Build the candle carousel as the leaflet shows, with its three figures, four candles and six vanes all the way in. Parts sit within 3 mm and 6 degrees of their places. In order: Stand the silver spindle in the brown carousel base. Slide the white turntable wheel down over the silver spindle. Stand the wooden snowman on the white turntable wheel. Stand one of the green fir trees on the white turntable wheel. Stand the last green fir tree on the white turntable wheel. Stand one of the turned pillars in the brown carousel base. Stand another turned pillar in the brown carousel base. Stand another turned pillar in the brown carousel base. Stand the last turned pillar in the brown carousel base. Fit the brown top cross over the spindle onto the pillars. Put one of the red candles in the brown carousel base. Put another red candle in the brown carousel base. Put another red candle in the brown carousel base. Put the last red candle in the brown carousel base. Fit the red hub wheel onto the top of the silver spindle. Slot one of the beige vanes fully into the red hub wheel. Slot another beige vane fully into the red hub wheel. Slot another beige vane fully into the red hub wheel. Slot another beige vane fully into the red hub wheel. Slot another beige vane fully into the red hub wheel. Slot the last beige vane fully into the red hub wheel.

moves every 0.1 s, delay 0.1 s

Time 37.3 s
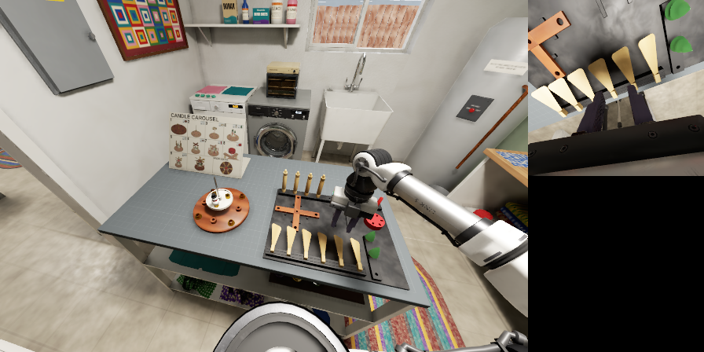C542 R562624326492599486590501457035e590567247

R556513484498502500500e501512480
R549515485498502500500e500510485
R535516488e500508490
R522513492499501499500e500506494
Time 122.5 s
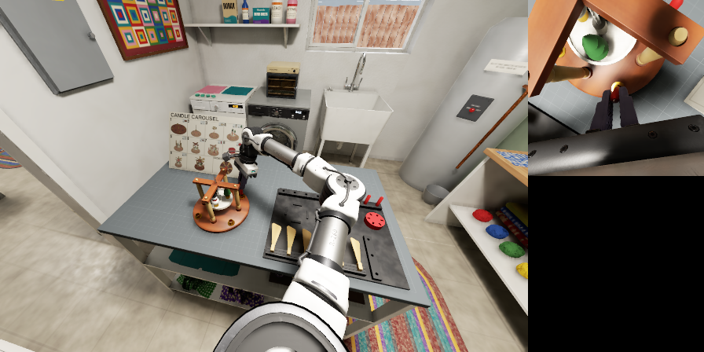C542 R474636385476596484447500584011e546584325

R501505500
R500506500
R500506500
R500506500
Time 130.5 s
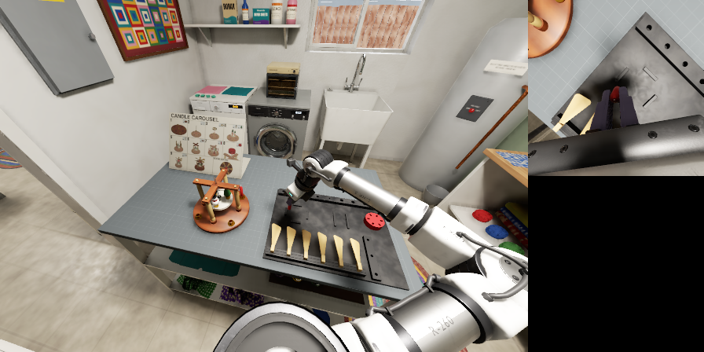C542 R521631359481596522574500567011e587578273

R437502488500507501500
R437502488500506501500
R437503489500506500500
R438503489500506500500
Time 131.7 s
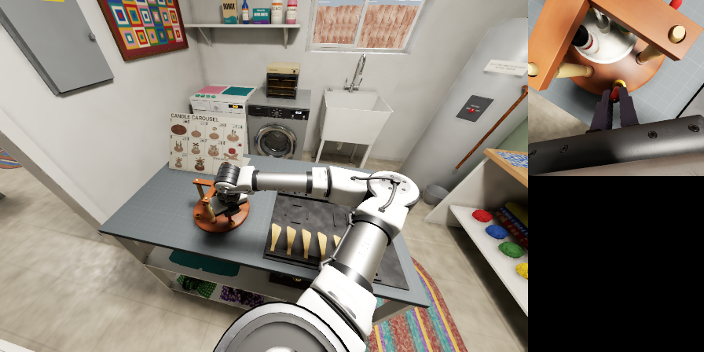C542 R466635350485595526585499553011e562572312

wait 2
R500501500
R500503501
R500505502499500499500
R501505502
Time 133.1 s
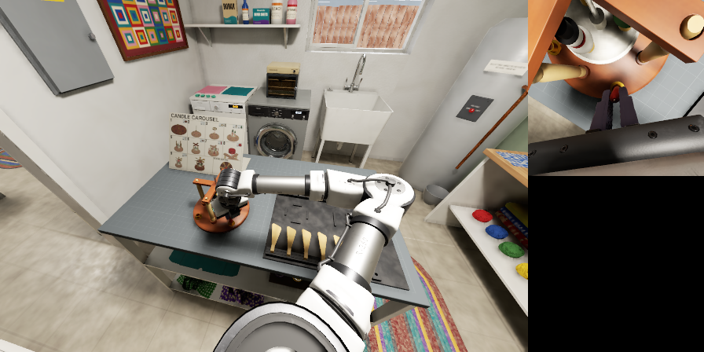C542 R467640351486596525585499553011e562574313

R500504500
hold
R500500500500501500516
hold
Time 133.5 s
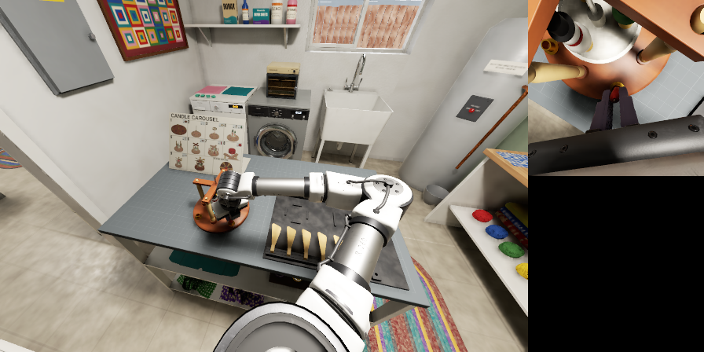C542 R467642351486596525585499553011e562575313

R500500500500500500500
hold
hold
hold
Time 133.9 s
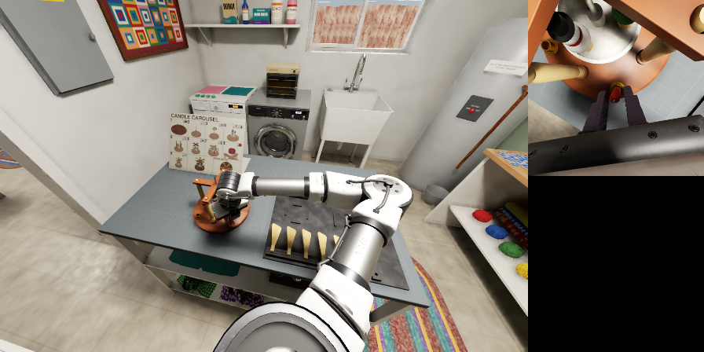C542 R467642351486596525585499553027e562575313

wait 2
R502489497
R504478494
R506470493500501500500
R509470493500503500500
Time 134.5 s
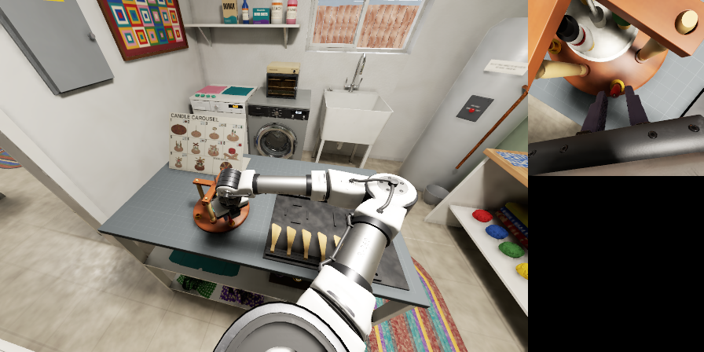C542 R467637350486596525585499553027e563573312

R520474496500505500500
R531480499500507500500
R545487504500509500500e528499466
R555493508500510500500
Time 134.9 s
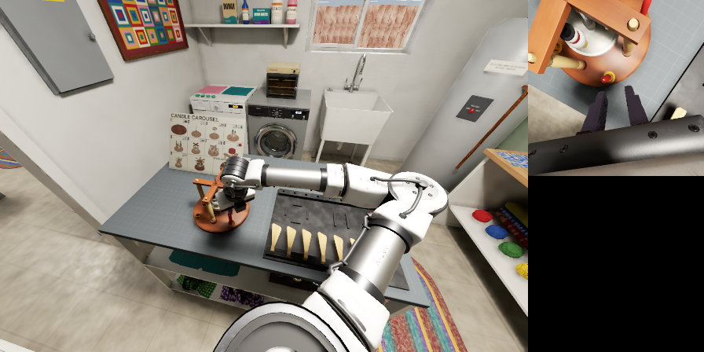C542 R475626348487596526588499547027e569567304

R561497510500511500500
R562498511500512500500
R562500511500513500500
R562501511500513500500
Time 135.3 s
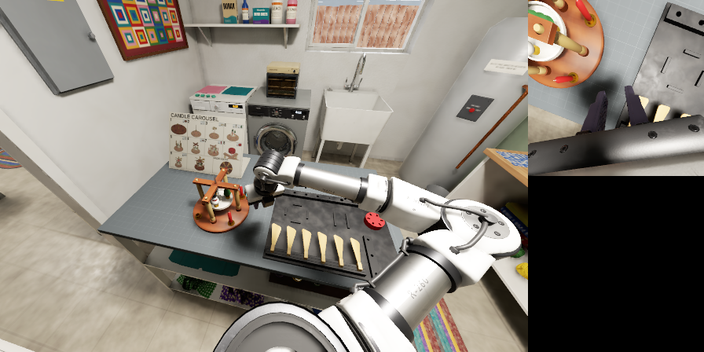C542 R499624351491596528595499532027e581568286

R562501511500513500500
R562501511500513500500
R562501511500514499500
R562501511500514499500
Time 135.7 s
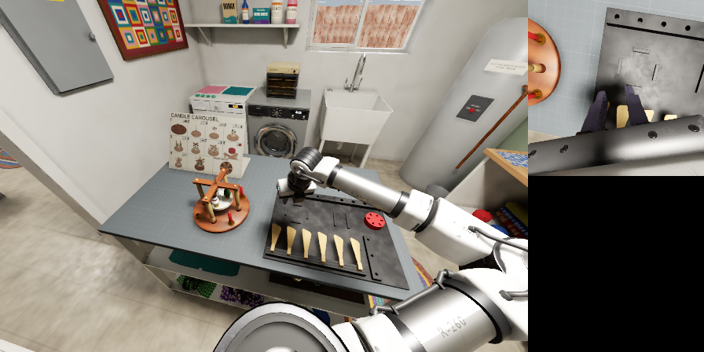C542 R525624356496596529599500514027e587570270

R563501511500514500500
R563501511500514500500
R563501510500513499500e503505486
R562501510500513499500
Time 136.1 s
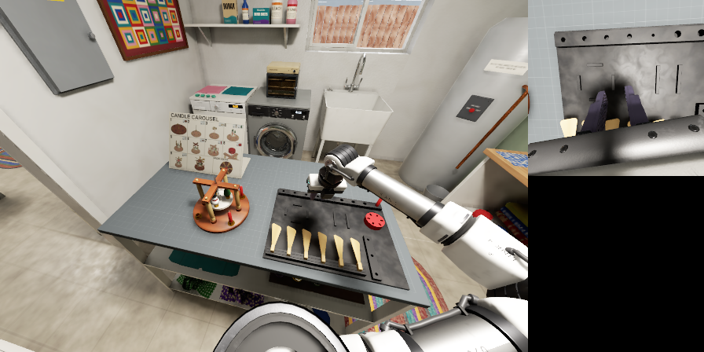C542 R551625360501596529600500494027e590571261

R562502510501513500500
R563502510501513500500
R563502510500512499500
R562502511500512499500
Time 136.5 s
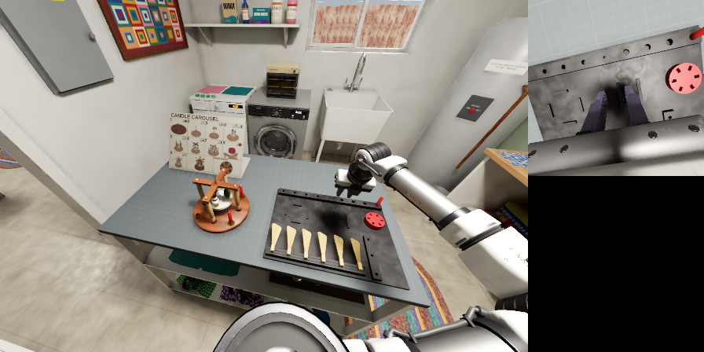C542 R578625363507596529597501476027e590573258

R562503511500511499500
R561504510501510499500
R557507510501509499500
R550510510500507499500
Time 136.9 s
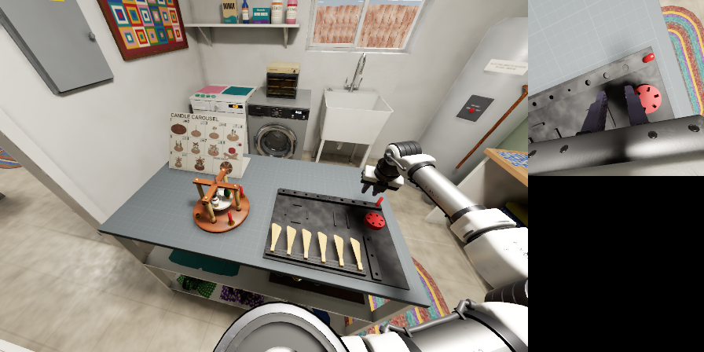C542 R603626367511596527592500461027e590574261

R536510508500505499500
R523508506
R511505503
R503502502500501500500
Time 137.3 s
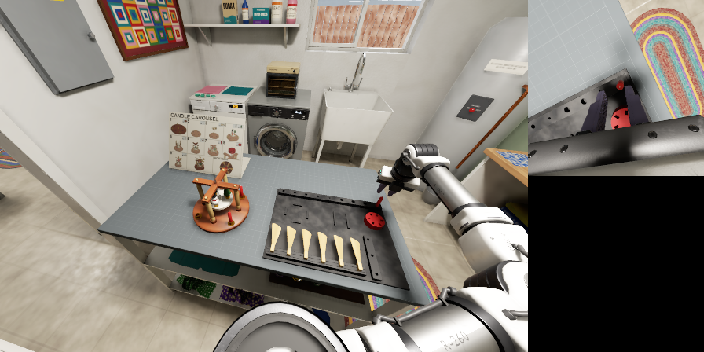C542 R619630370513596526589500454027e589577267

R500500501
hold
R500501500
R500508500500500499500
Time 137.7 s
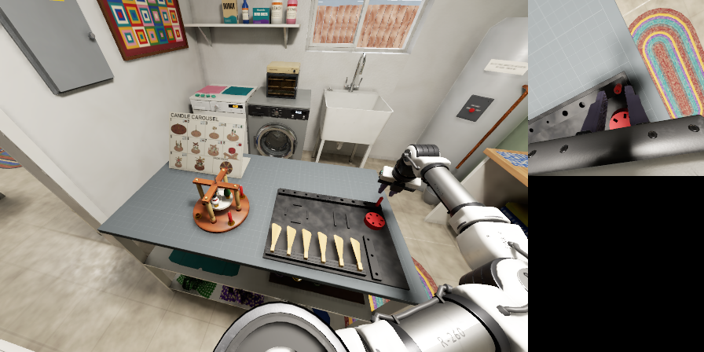C542 R620631370513596526588500453027e589577268

R500517500
R500524500
R500527500
R500523500
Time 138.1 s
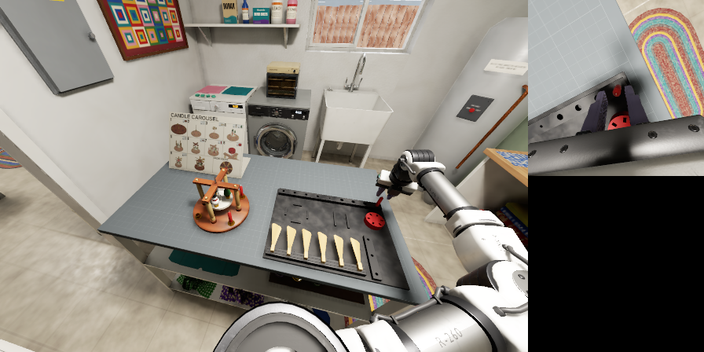C542 R621637370514596526588499453027e589580268

R500516500
R500508500
hold
hold
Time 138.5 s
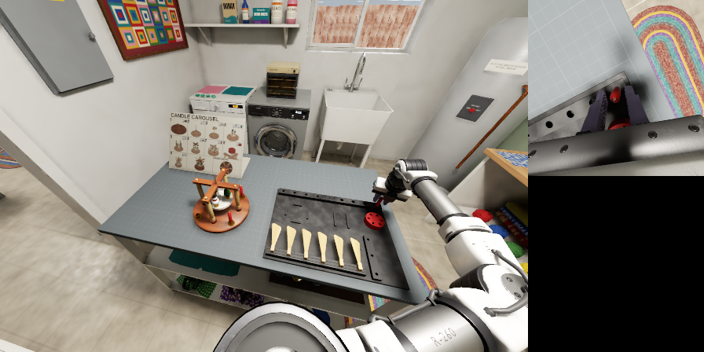C542 R621644370514596526588499453027e589584268

R500500500500500500473
hold
hold
hold
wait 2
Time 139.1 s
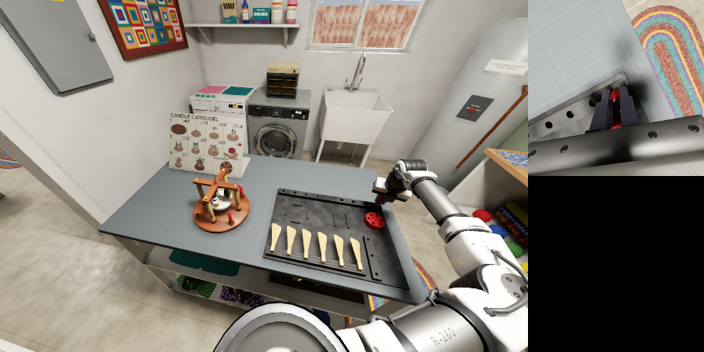C542 R621644370514596526588499453012e589584268

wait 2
R500491500
R500483500
R499476500
R495476498500501500500
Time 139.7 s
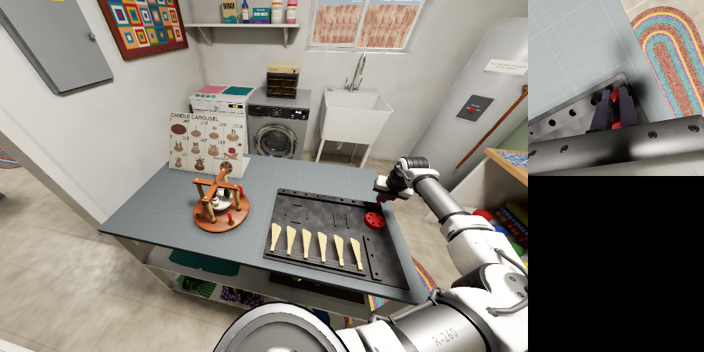C542 R621640370514595526588499453011e589582268

R484477496500502500500
R471480493500502500500
R456485490500503500500
R444490488499504501500e502491486
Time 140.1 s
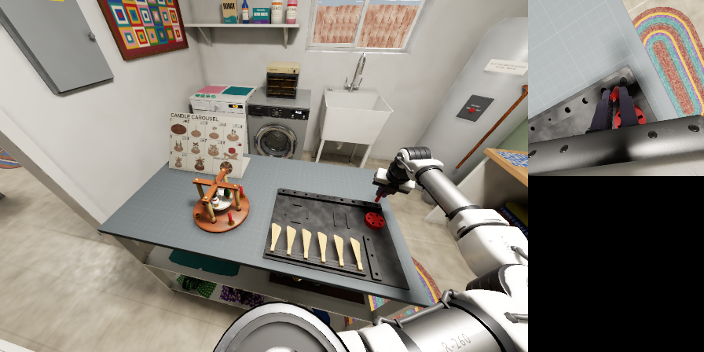C542 R614631369515595526587499451011e589576265

R438495487499504501500e502495487
R437497486499504501500e501494491
R437498486500504501500
R437499486500504501500
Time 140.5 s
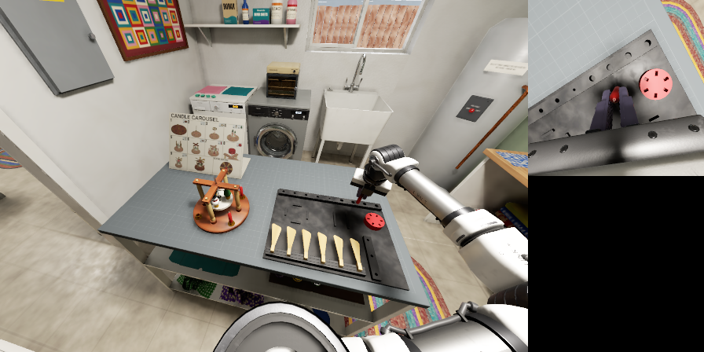C542 R590628364517595525584499446011e590573259

R437499486500505501500
R437499486499505501500
R437499486499505501500
R437499487499505500500
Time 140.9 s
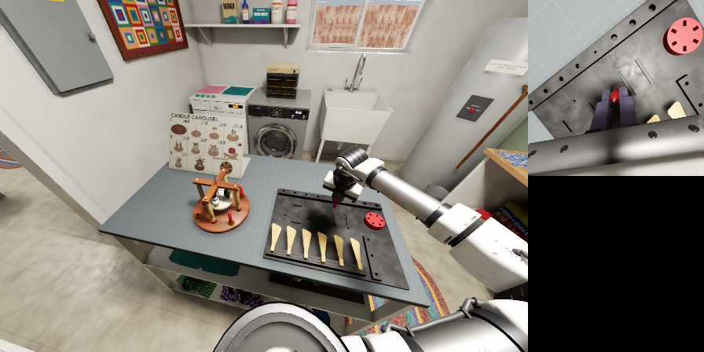C542 R564628358518595524580499441011e589570261

R437499486499505500500
R437499486499505501500
R438500486500505501500
R438500486500505500500
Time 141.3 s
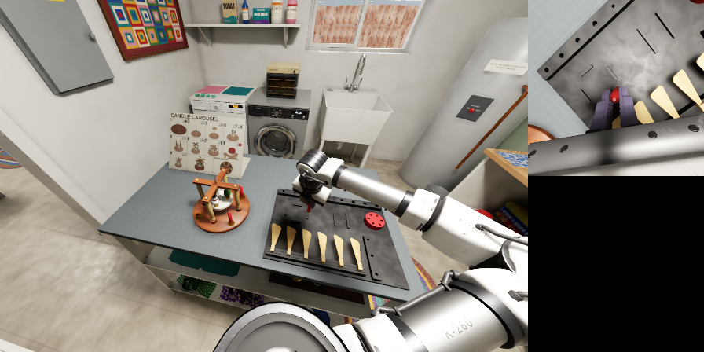C542 R538627353520595522576499435011e586566272

R438500486500505500500
R438500486499505500500
R438501486499505500500
R438502486500505500500
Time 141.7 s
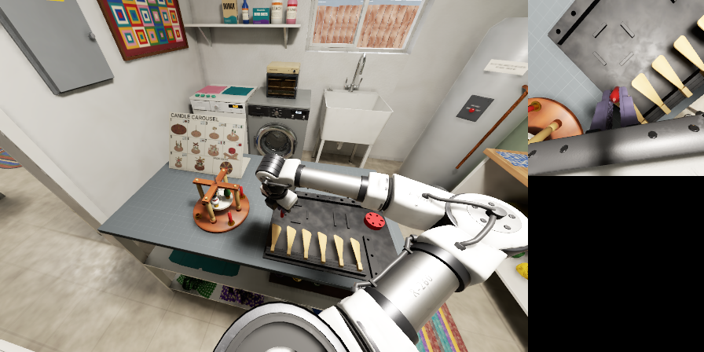C542 R512627347522595521571499429011e578563290

R438503486500505501500
R439503487500505501500e452502548
R439503487499505500500e448503546
R438504487499505500500e444502542
